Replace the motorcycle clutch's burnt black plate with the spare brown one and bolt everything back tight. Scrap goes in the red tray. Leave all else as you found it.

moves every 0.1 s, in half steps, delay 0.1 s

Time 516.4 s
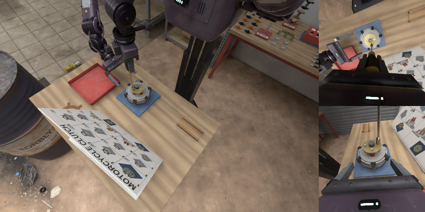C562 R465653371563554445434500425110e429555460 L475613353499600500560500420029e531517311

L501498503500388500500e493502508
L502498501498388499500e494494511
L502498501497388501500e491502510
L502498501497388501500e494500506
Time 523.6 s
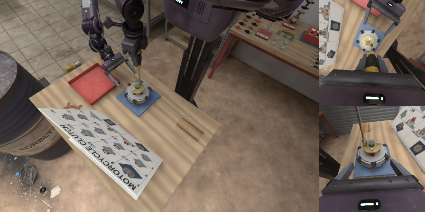C562 R465653371563554445434500425110e429555460 L482613362501600501517499599029e530520311

L504486501500554500500
L505494504497596501500
L505498504497612501500
L506500502500614500500e503468518
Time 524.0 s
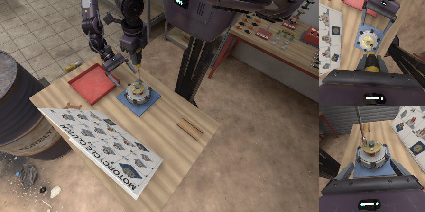C562 R465653371563554445434500425110e429555460 L482611362501600499561500579029e530516313

L506498502500614500500
L506498500500614500500
L506498500500614500500e504468520
L504498499499614502500
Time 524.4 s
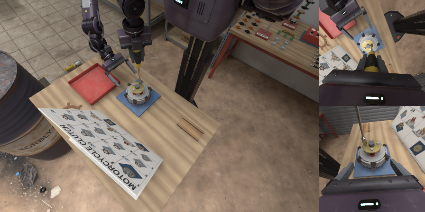C562 R465653371563554445434500425110e429555460 L483611363500600499600500505029e532509316

L504498499499614502500
L504498499500614500500e507470523
L504498499500614500500
L505498497499614502500
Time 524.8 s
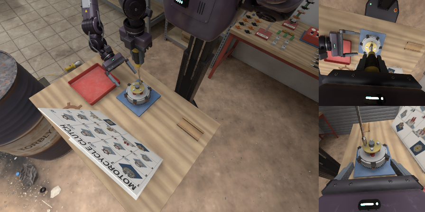C562 R465653371564554445434500425110e429555460 L483611362499600499576500435029e533504320

L505498497499614502500e509472526
L505498497500616500500
L504498499500614500500
L503498499500614500500e504476533
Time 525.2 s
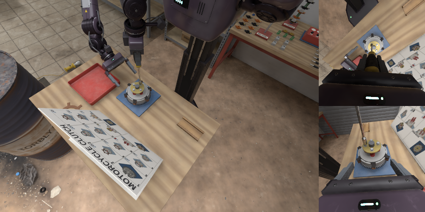C562 R465653371563554445434500425110e429555460 L483611362498600500487500401029e536496326

L501498498500614500500
L501498498499614502500
L503498499499614502500
L503498499500614500500e498494520
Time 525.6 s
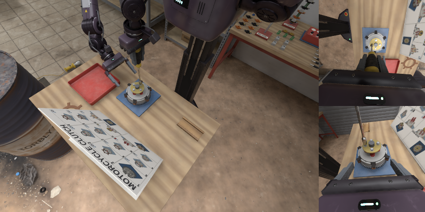C562 R465653371563554445434500425110e429555460 L483611362498600501416499446029e537491333

L500498500500614500500e495504503
L500500500500616500500e493506502
L500500500500616500500e494506500
L502498501500606500500e494504500
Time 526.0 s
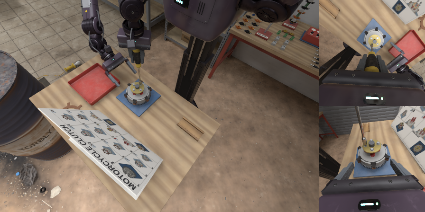C562 R465653371563554445434500425110e429555460 L483612361500600502402499519029e537491334

L503498503500566500500e493506496
L504500501
L504502501499504502500
L502504501e493508496
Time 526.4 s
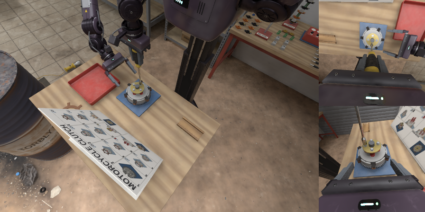C562 R465653371563554445434500425110e429555460 L482612362501600502424499565029e536492333

L504506501
L503506499
hold
hold
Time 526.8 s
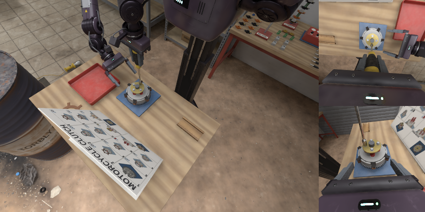C562 R465653371563554445434500425110e429555460 L482613362500600502424499565029e535493332

hold
L504498499499450502500
L504498499500402500500
L505498497500386500500
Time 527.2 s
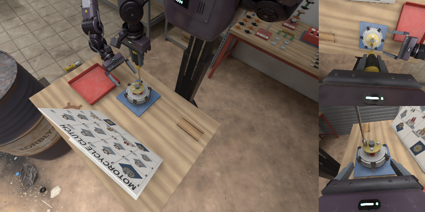C562 R465653371563554445434500425110e429555460 L482613362500600501410499543029e535495329

L507498498502384501500
L506498500502382501500
L506498502500384500500
L505498504500384500500e492528479
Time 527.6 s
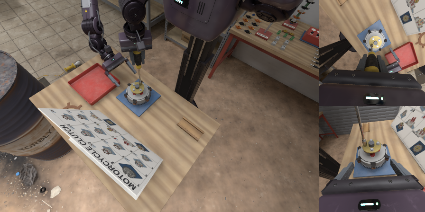C562 R465653371563554445434500425110e429555460 L483613361499600502409500458029e534502320

L503498503500384500500
L503498503502384501500
L504498501501384503500
L504498501501384503500e492528485
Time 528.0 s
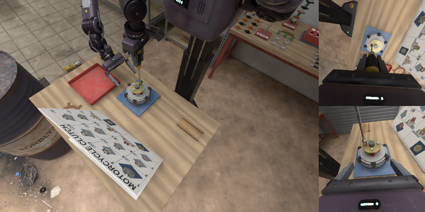C562 R465653371563554445434500425110e429555460 L483613362499600500464500407029e533507317

L501498503499382502500
L501498503500382500500
L501498503500384500500
L502498501499384502500
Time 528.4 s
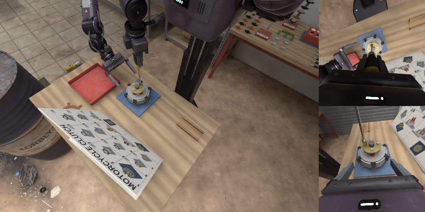C562 R465653371563554445434500425110e429555460 L483613363499600500560500420029e531516312

L502498501499384502500e492512504
L500498500500384500500e493502508
L500498500500384500500e494492513
L500498500498384499500e493498508
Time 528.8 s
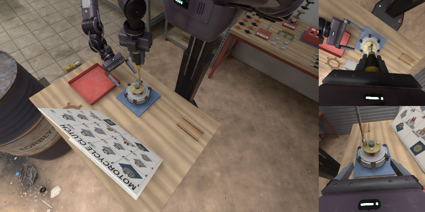C562 R465653371563554445434500425110e429555460 L483613363500600499600500495029e530517312

L500498500500382500500e496498507
L503498499500382500500e497504501
L503498499500384500500e499498504
L503498497500384500500e497506501
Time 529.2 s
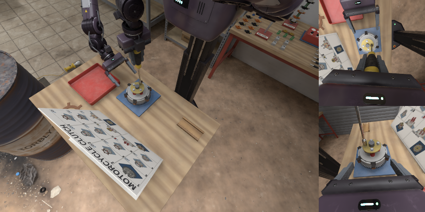C562 R465653371564554445434500425110e429555460 L482613363501600500567500575029e530517313

L503498499500394500500
L504490499500440500500
L504484499500498500500
L504486501500554500500
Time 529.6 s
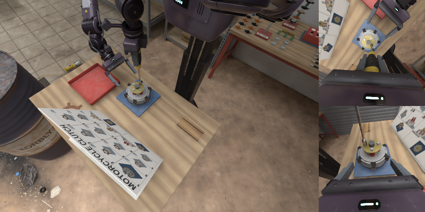C562 R465653371563554445434500425110e429555460 L482612362501600501515499599029e530519311

L505494504500594500500
L505498504498610499500
L506498502497614501500
L506500502499614502500
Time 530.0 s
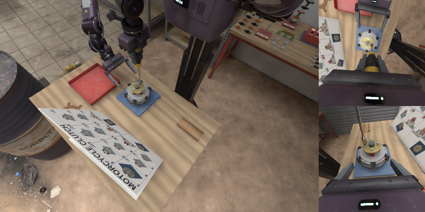C562 R465653371563554445434500425110e429555460 L482611363501600499575500566029e530513314

L506500502500614500500e505470518
L504498499500614500500
L506498500500616500500e508466521
L506498500500614500500
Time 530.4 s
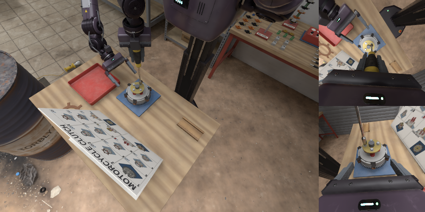C562 R465653371563554445434500425110e429555460 L483611363500600499600500496029e532508317

L504498499499614502500
L504498499499614502500e510470522
L505498497500614500500
L503498497500614500500
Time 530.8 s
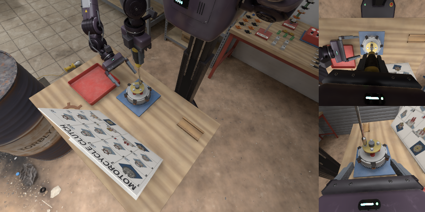C562 R465653371563554445434500425110e429555460 L483611363498600499561500421029e534501321

L503498497500616500500e508472528
L503498497499614502500
L503498499499614502500
L503498499500614500500
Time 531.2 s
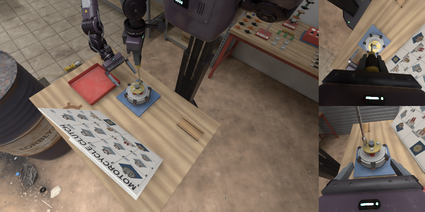C562 R465653371563554445434500425110e429555460 L483611362498600500479500402029e536495327

L503498499500614500500e504478539
L501498498500614500500e502482532
L501498498500614500500e497494516
L500498500500614500500e495502503
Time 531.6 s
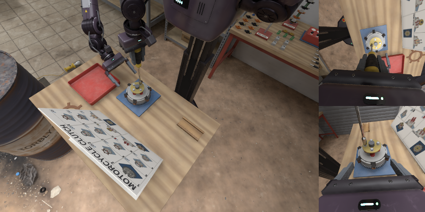C562 R465653371563554445434500425110e429555460 L483611362499600502407500463029e537490334

L500498500499614502500e494508494
L502498501499614502500e494506500
L502498501500608500500e494502506
L504502501500566500500e492508499
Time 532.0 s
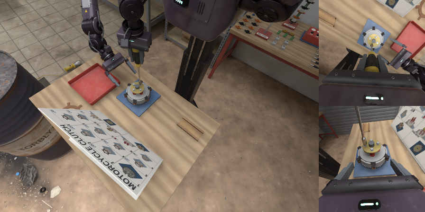C562 R465653371563554445434500425110e429555460 L482611361500600502412499547029e537491334

L503504503500522500500
L504506501500504500500e492512493
L503506499
L504504499
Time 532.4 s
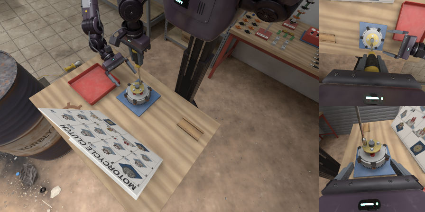C562 R465653371563554445434500425110e429555460 L482613362500600502423499563029e536493333

hold
hold
L504498501498452499500
L504498499498402499500
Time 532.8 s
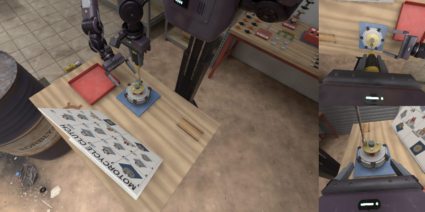C562 R465653371563554445434500425110e429555460 L482613362500600502419499559029e535494332

L505498497500386500500
L505498497502384501500
L506498500502384501500
L506498502500384500500
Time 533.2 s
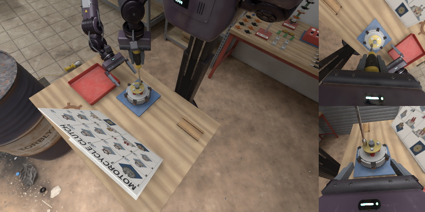C562 R465653371563554445434500425110e429555460 L483613362499600502401500488029e535498325

L505498504500386500500e493526477
L503498503500386500500
L503498503500384500500
L504498501501384503500
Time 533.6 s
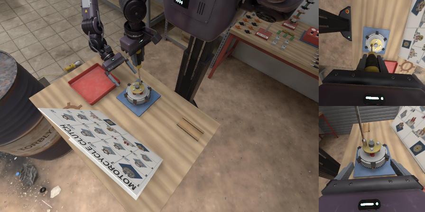C562 R465653371563554445434500425110e429555460 L483613362499600500455500411029e533506317

L504498501501384503500e493530481
L502500501499384502500
L501500503500384500500
L501500503500384500500
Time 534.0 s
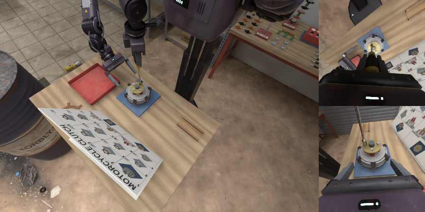C562 R465653371563554445434500425110e429555460 L483613362499600500541500409029e531513313

L502498501500384500500e492526493
L502498501499384502500e492518499
L502498501499384502500e492508506
L500498500498384499500e493500508
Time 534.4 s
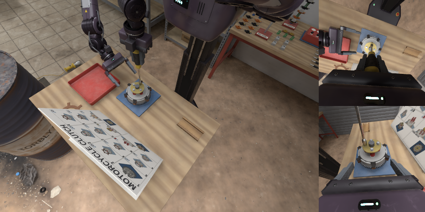C562 R465653371564554445434500425110e429555460 L483613363499600500593500463029e530517312

L500498500500384500500e495496509
L503498499500384500500e496500505
L503498499500384500500e496500505
L503498499500384500500e497504503
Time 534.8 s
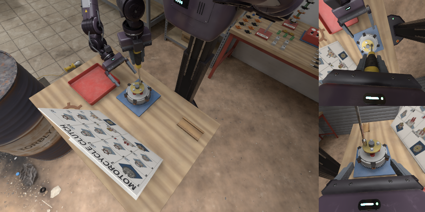C562 R465653371563554445434500425110e429555460 L482613363500600500582500558029e530517312

L503498499498384499500e497500503
L503498497498394499500
L503490497500442500500
L504484499500498500500e503488505
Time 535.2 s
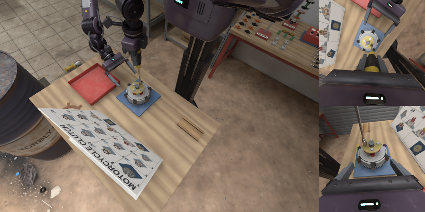C562 R465653371563554445434500425110e429555460 L482613362501600500516500599029e530519311

L504486501498554499500e501472515
L505494504498596499500e500470519
L504498506500612500500
L506500502500612500500
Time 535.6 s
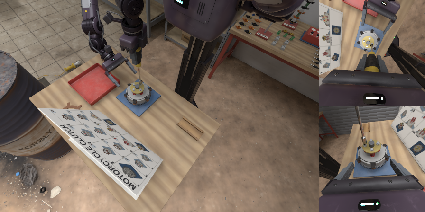C562 R465653371564554445434500425110e429555460 L482611362501600500551500586029e531514314

L504498499500612500500
L504498499499614502500
L506498502499614502500
L506498500500614500500
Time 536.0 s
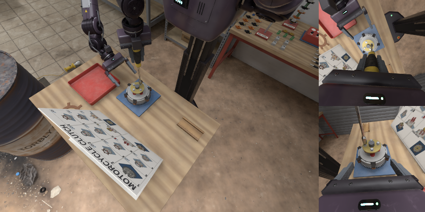C562 R465653371563554445434500425110e429555460 L482611363500600499599500517029e532509317

L504498499500614500500e508468521
L504498499500614500500
L504498499499616502500
L506498500499616502500e509472524
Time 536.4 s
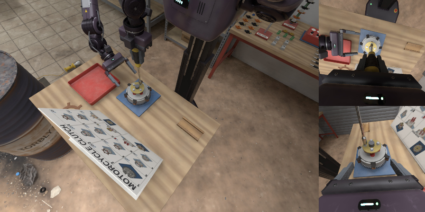C562 R465653371563554445434500425110e429555460 L483611363499600499569500428029e534501322

L505498497500614500500
L505498497500614500500
L503498499500614500500e507474532
L503498497500614500500
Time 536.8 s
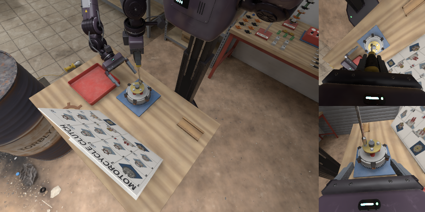C562 R465653371563554445434500425110e429555460 L483611362498600500489500401029e536494328

L501498498499614502500
L501498498499614502500
L503498499500614500500e501490523
L503498499500614500500e497500510
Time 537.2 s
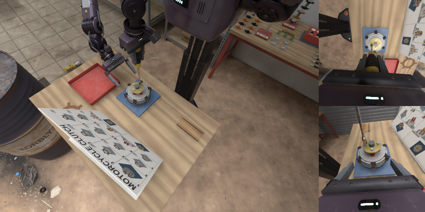C562 R465653371563554445434500425110e429555460 L483611362498600501417499445029e537490334

L500498500500614500500e494506498
L500498500500614500500e494506500
L500498500500616500500e494506500
L501500503499608502500e493504502
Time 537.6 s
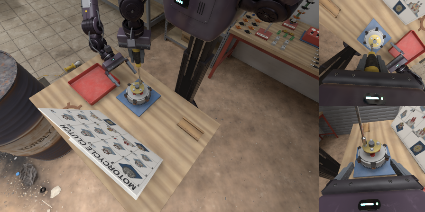C562 R465653371563554445434500425110e429555460 L482611361500600502404499528029e537491334

L503502503500566500500
L504504501500522500500
L504506499
L504506499
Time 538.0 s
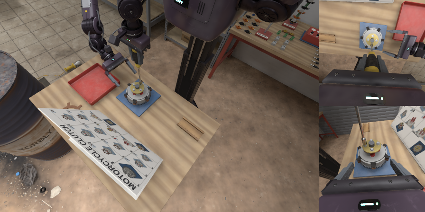C562 R465653371563554445434500425110e429555460 L482612362500600502423499564029e536491335

L504504501500500500500
hold
hold
hold
